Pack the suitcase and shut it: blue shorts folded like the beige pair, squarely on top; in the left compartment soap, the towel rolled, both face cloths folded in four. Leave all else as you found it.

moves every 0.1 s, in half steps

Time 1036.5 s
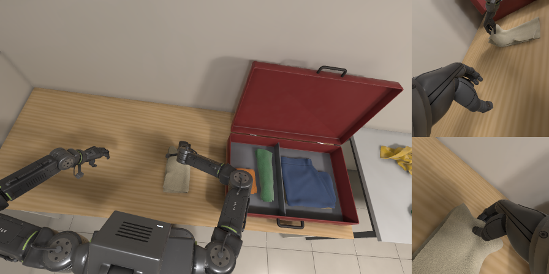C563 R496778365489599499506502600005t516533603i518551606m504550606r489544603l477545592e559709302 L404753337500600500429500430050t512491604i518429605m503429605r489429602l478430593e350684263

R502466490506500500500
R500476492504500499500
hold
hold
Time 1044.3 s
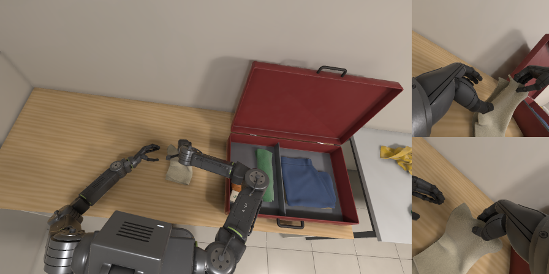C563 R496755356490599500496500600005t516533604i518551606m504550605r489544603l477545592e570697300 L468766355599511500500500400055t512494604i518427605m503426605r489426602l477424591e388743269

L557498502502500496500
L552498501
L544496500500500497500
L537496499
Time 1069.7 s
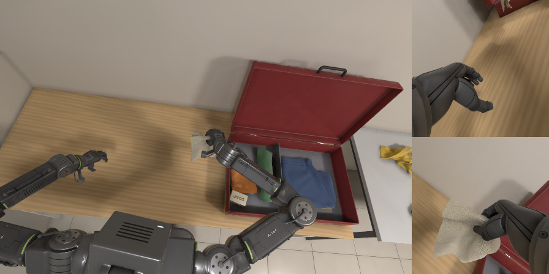C563 R527709351479596518495480598002t515536602i518552607m503549606r490543603l477543592e597679274 L404752332500600500438500422050t512492605i518430605m503430605r489429602l477427592e349685256

R570464509
R572466507504506502500
R572470507506506503500
R572478504
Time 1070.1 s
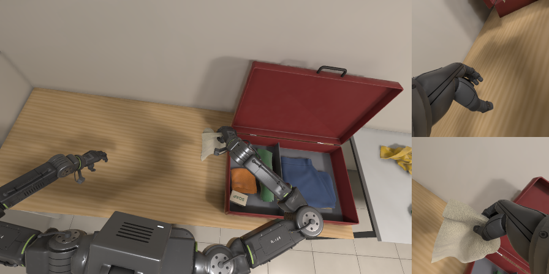C563 R539704353478595521499478598002t515536602i518552607m503549606r490543603l477543592e600678267 L404752332500600500438500422050t512492605i518430605m503430605r489429602l477427592e349685256

R573484503503506503500
R572490502
R574494500500506500500
R572498499500504500500
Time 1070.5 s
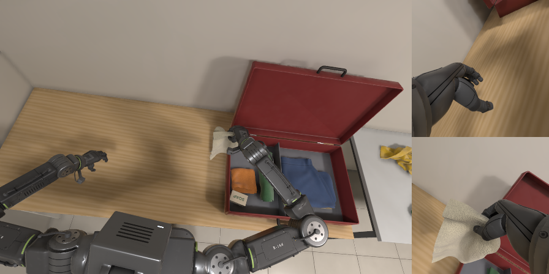C563 R551702354477595522501477597002t515536602i518552607m503549606r490543603l477543592e603678260 L404752332500600500438500422050t512492605i518430605m503430605r489429602l477427592e349685256

R572498499500504500500
R572498499501504501500
R572498499
R572498499500506500500
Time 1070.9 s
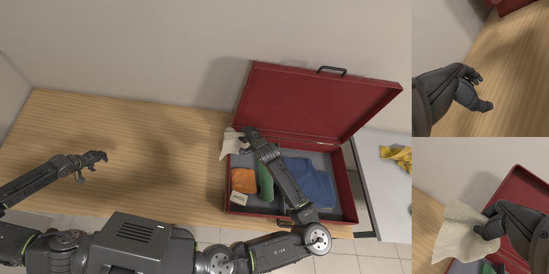C563 R562702354477595523503477597002t515536602i518552607m503549606r490543603l477543592e605679254 L404752332500600500438500422050t512492605i518430605m503430605r489429602l477427592e349685256

R572498499
R569500499500506500500
R565500497
R558500498
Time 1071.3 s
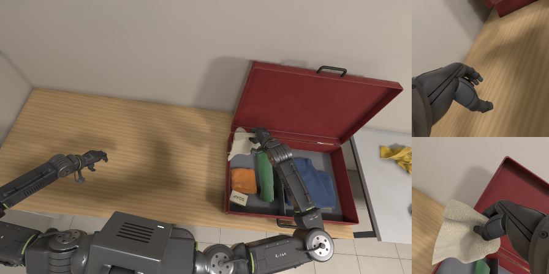C563 R573703354477595523506478597002t515536602i518552607m503549606r490543603l477543592e605679250 L404752332500600500438500422050t512492605i518430605m503430605r489429602l477427592e349685256

R551500496499502501500
R545502496
R540504496497502500500
R537504496
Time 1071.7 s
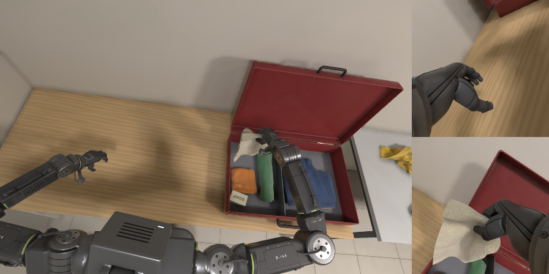C563 R581703353477595522507479598002t515536602i518552607m503549606r490543603l477543592e606679249 L404752332500600500438500422050t512492605i518430605m503430605r489429602l477427592e349685256

R535504497497500500500
R533504497497500500500
R530508497497500500500
R523512495497500500500
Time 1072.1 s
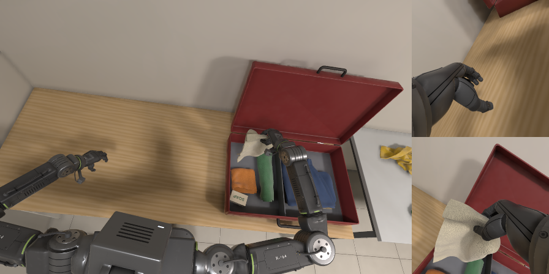C563 R586704353477595520506481598002t515536602i518552607m503549606r490543603l477543592e606679248 L404752332500600500438500422050t512492605i518430605m503430605r489429602l477427592e349685256

R516516496494500500500
R507522496494500500500
R503524497494500500500
R502528496494500500500
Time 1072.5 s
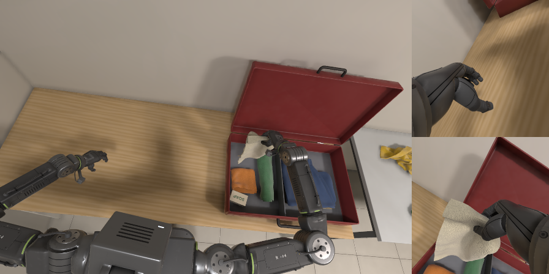C563 R588708353477596517506484598002t515536602i518552607m503549606r490543603l477543592e606679248 L404752332500600500438500422050t512492605i518430605m503430605r489429602l477427592e349685256

R499530496494500500500
R499532496494500500500
R499536496494500500500
R499540496494500500500
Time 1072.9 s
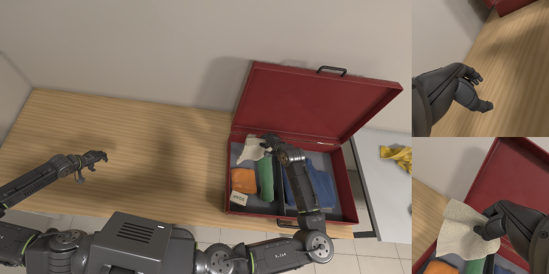C563 R588714352477596514506487599003t515536602i518552607m503549606r490543603l477543592e606680249 L404752332500600500438500422050t512492605i518430605m503430605r489429602l477427592e349685256

R499542496494502500500
R500542497494502500500
R500542497493500501500e500498508 Le501504501
R500542497493500501500
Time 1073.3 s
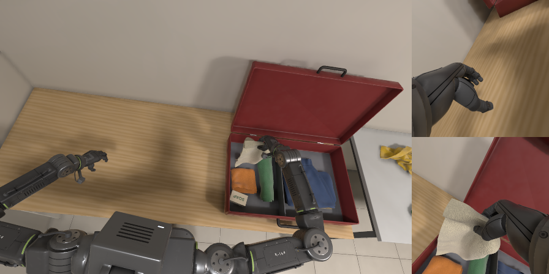C563 R588721352476597510506491599003t515536602i518552607m503549606r490543603l477543592e605681250 L404752332500600500438500422050t512492605i518430605m503430605r489429602l477427592e349685256

R499540496494500500500i498476490
R499528496
hold
R500504497r500498499
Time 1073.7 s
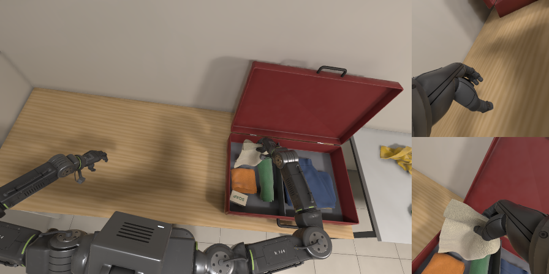C563 R588726352477597509506493600003t514535602i517552607m503549606r490543603l477543592e605681250 L404752332500600500438500422050t512492605i518430605m503430605r489429602l477427592e349685256

Rt503526486
hold
hold
hold
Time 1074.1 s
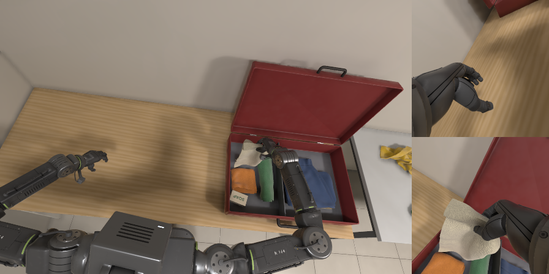C563 R588726352477597509506493600003t514536603i517552607m503549606r489543603l477543592e605681250 L404752332500600500438500422050t512492605i518430605m503430605r489429602l477427592e349685256

hold
hold
hold
hold
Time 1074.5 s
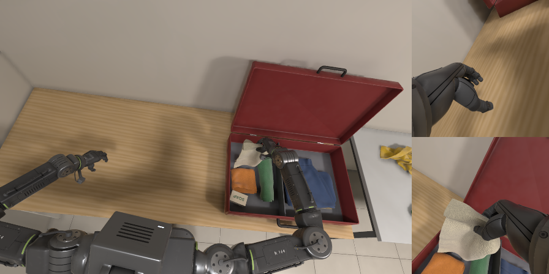C563 R588726352477597509506493600003t514536603i517552607m503549606r489543603l477543592e605681250 L404752332500600500438500422050t512492605i518430605m503430605r489429602l477427592e349685256

hold
hold
hold
hold
hold
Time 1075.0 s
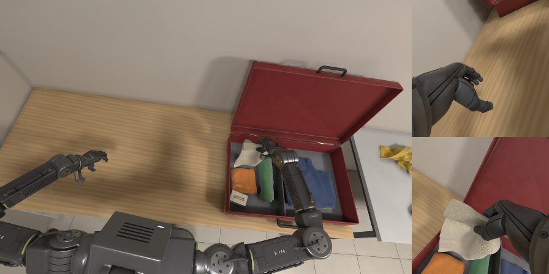C563 R588726352477597509506493600003t514536603i517552607m503549606r489543603l477543592e605681250 L404752332500600500438500422050t512492605i518430605m503430605r489429602l477427592e349685256

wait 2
R496506501
R494514505
R493522507
R493524507
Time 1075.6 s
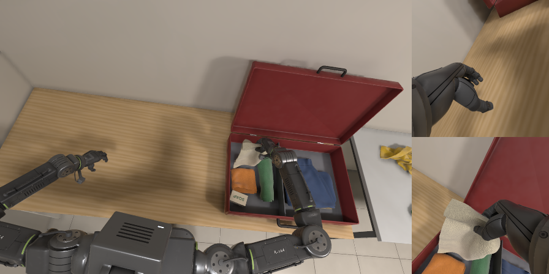C563 R587728353477597509506493600003t514536603i517552607m503549606r489543603l477543592e605681251 L404752332500600500438500422050t512492605i518430605m503430605r489429602l477427592e349685256

R493524507
R494524505
R496524504
R498524504
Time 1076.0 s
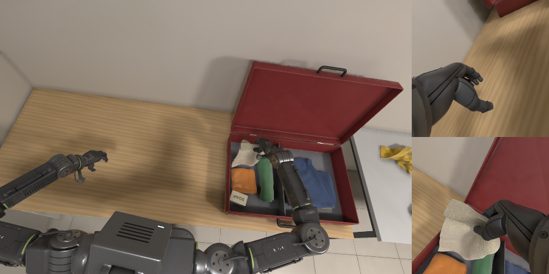C563 R586732354477597508506493600003t514536603i517552607m503549606r489543603l477543592e605682253 L404752332500600500438500422050t512492605i518430605m503430605r489429602l477427592e349685256

R497524506
R498524507
R498520510
R499518514
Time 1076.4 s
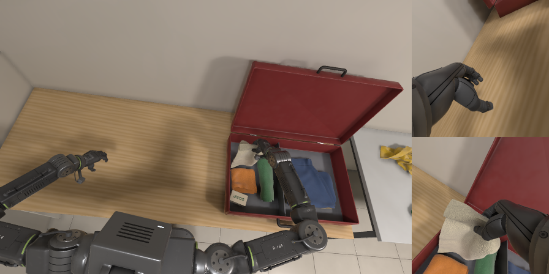C563 R586736355477597508506493600003t514536603i517552607m503549606r489543603l477543592e604683255 L404752332500600500438500422050t512492605i518430605m503430605r489429602l477427592e349685256

R501516518501500499500
R501516521503500497500
R502518523
R502518523503502497500
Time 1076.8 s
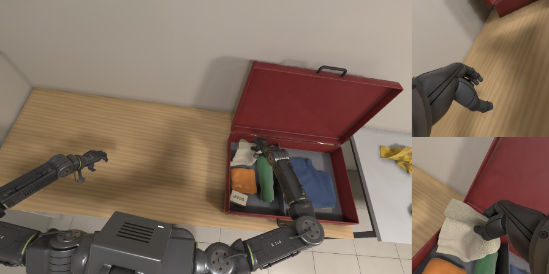C563 R586739359477597509506492599003t514536603i517552607m503549606r489543603l477543592e603685258 L404752332500600500438500422050t512492605i518430605m503430605r489429602l477427592e349685256

R503522524
R503524524503502497500
R502526526
R503528527
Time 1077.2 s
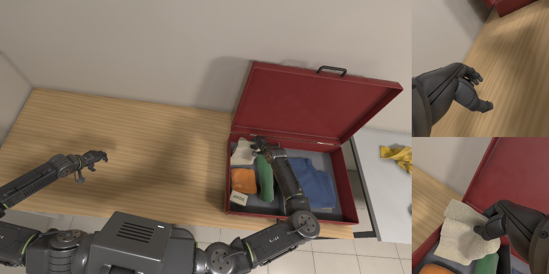C563 R587743363478597510507491599003t514536603i517552607m503549606r489543603l477543592e602686263 L404752332500600500438500422050t512492605i518430605m503430605r489429602l477427592e349685256

R502528528503500497500
R503530527
R502530526
R502528526
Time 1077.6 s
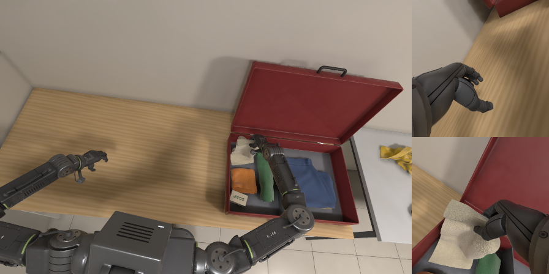C563 R587748368479597511506490599003t514536603i517552607m503549606r489543603l477543592e599689268 L404752332500600500438500422050t512492605i518430605m503430605r489429602l477427592e349685256

R502528526503500497500
R502526526
R503526524503502497500
R505526523503502497500
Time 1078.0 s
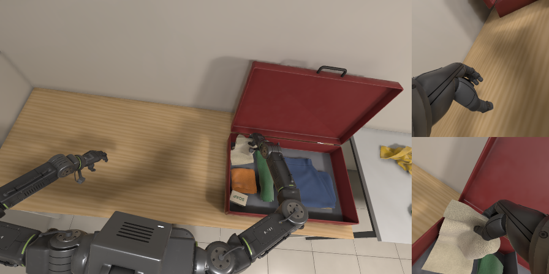C563 R588753372480597512506489599003t514536603i517552607m503549606r489543603l477543592e597692272 L404752332500600500438500422050t512492605i518430605m503430605r489429602l477427592e349685256

R503524524504502496500
R503524524
R502524523504500499500
R503522521504500499500
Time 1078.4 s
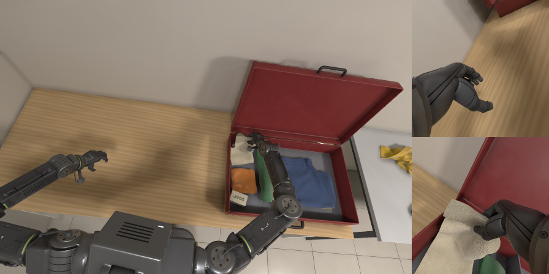C563 R588757377481597514506487599003t514536602i517553607m503549606r489543603l477543592e594695277 L404752332500600500438500422050t512492605i518430605m503430605r489429602l477427592e349685256

R501516516
hold
hold
hold
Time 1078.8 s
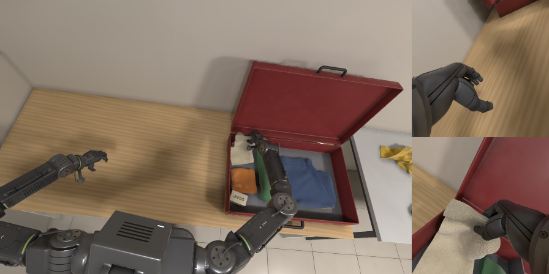C563 R588759379482597515506486599003t514536602i517553607m503549606r489543603l477543592e592697279 L404752332500600500438500422050t512492605i518430605m503430605r489429602l477427592e349685256

hold
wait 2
R501506501501498499500
R504512504
R504518507503496500500
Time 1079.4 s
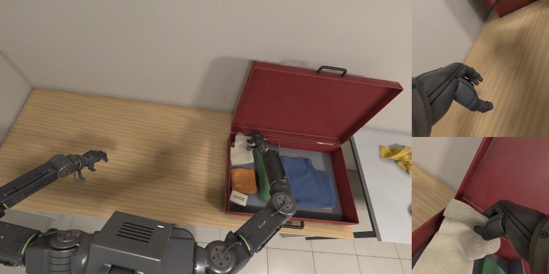C563 R589760380482597515505486599003t514536602i517553607m503549606r489543603l477543592e591698279 L404752332500600500438500422050t512492605i518430605m503430605r489429602l477427592e349685256

R502522509503494500500
R503522506503494500500
R501524504503494500500
R503524503503494500500
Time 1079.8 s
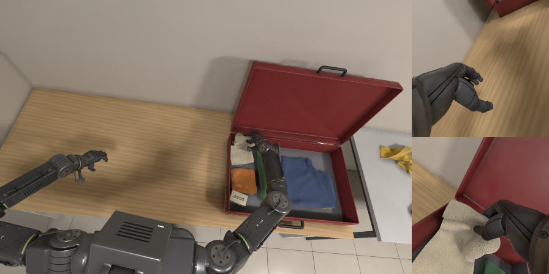C563 R589764381481597516502485599002t514536602i517553607m503549606r489543603l477543592e589701281 L404752332500600500438500422050t512492605i518430605m503430605r489429602l477427592e349685256

R503526500503492500500
R503526497504492499500
R502526493504492499500
R502522490503492500500
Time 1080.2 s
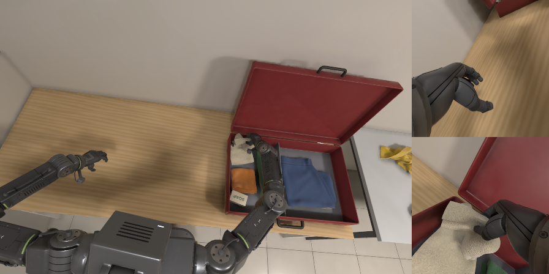C563 R590769381480597516497483598002t514536602i517553607m503549606r489543603l477543592e586706282 L404752332500600500438500422050t512492605i518430605m503430605r489429602l477427592e349685256

R500518489
R499516484500494500500
R499514482500494500500
R501514480500494500500
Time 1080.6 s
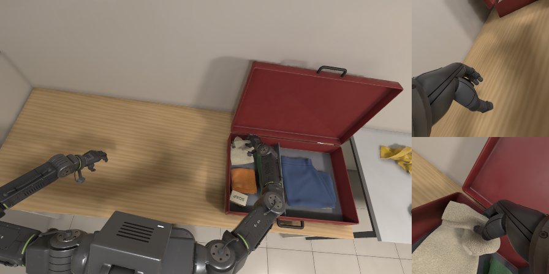C563 R590772379480597516493483598002t514536602i517553607m503549606r489543602l477543592e585708282 L404752332500600500438500422050t512492605i518430605m503430605r489429602l477427592e349685256

R499514479500494500500
R499514479501494499500e506502492
R501516477
R502518476501496499500
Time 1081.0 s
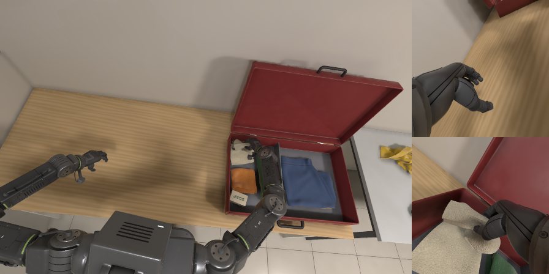C563 R590774376480597516490482598002t515536602i517553607m503549606r489543602l477543592e587709280 L404752332500600500438500422050t512492605i518430605m503430605r489429602l477427592e349685256

R500518476499496499500
R500518476500496497500
R501518477
R501518480500498500500
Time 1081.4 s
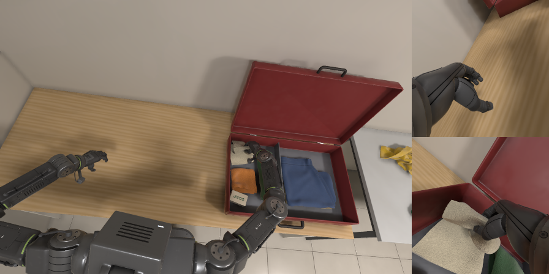C563 R590778372481597515488483598002t515536602i517553607m503549606r489542602l477543592e588710277 L404752332500600500438500422050t512492605i518430605m503430605r489429602l477427592e349685256

R501516483500498500500
R499516484
R499516487
R499514487
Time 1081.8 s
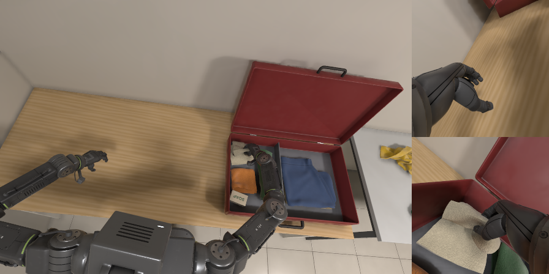C563 R590780370481597515487483598002t515536602i517553607m503549606r489542602l477543592e588711276 L404752332500600500438500422050t512492605i518430605m503430605r489429602l477427592e349685256

R500514489
R500514489
R499514490
hold
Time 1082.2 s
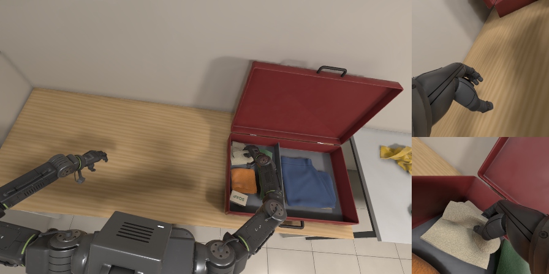C563 R590783369481597515487483598002t515536602i517553607m503549606r489542602l477543592e588712275 L404752332500600500438500422050t512492605i518430605m503430605r489429602l477427592e349685256

hold
hold
R500500497
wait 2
R500498497499500499500t502522488i499477491m501490495r500499500l499501500
R500498494497500500500t500512495i500485494m501494497r500503500l499504500
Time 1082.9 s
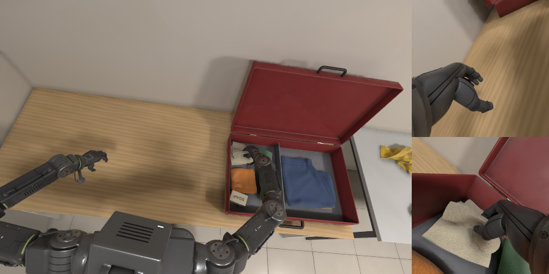C563 R590783368481597514487483598002t515536603i518553607m503549606r489542602l477543592e588713275 L404752332500600500438500422050t512492605i518430605m503430605r489429602l477427592e349685256

R502498493494500500500t498493501i499499498m500504499r500511500l499511500
R502498490493500498500t496482502i497509498m500510499r500517501l500519500
R502498490493500498500t496476502i498514498m500515499r500518500l500519500
R500496492493500498500t497477500i499515498m500514499r500512500
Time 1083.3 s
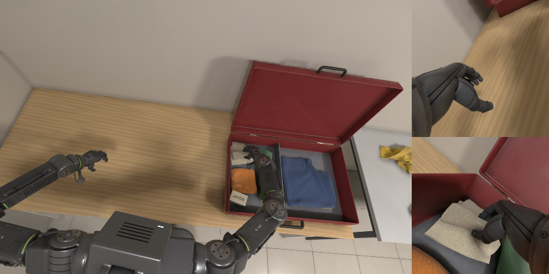C563 R590783367481598511487486598024t513522604i518559605m504558605r489557603l476560592e588712275 L404752332500600500438500422050t512492605i518430605m503430605r489429602l477427592e349685256

R500496492492500500500t499490500i499507500m500507500r500510499l501507499
R500496492492500500500t500499499i500501500r500505499
R499498490492500500500t501504500i500500501m500501500r500501500l501500500
R500496492493500498500t501507500i500499500m500499500r500497500l500497500
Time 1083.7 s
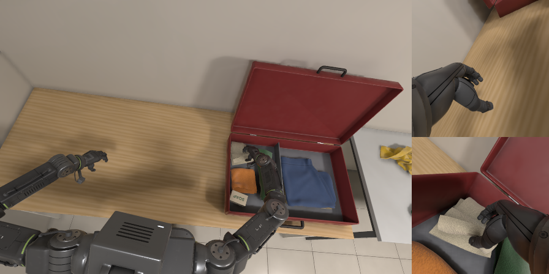C563 R590783366482598507487491599041t512513604i517566605m504565605r489565602l477567592e589710275 L404752332500600500438500422050t512492605i518430605m503430605r489429602l477427592e349685256

R500496492493500498500t500502500i500502500m500503500r500500501l499501501
R502496490493500498500t500493501i500507501m500508501r500508500l499508500
R502496490492500500500t500486500i500511500m500512500r500513500l500512499
R502496490t500487500r500512499
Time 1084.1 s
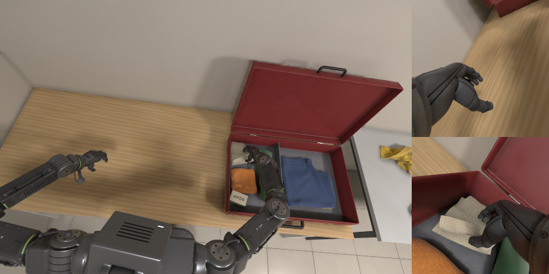C563 R590783365482598503487495599050t513509605i517572606m503572606r489570603l476573592e590709275 L404752332500600500438500422050t512492605i518430605m503430605r489429602l477427592e349685256

R500494492493500498500l501504499
R500494492493500498500m500502500l500502499
R500494492493500498500l500502499
R500496492492500500500
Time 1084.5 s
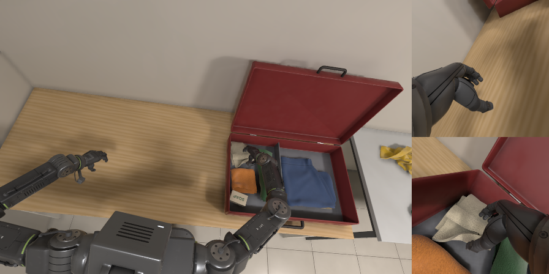C563 R591782363483599499487499599063t513501604i517577605m503578605r489577602l477577591e590707276 L404752332500600500438500422050t512492605i518430605m503430605r489429602l477427592e349685256

R500494492l500500501
R500496492493500498500
Rl500500501
Rl500501500
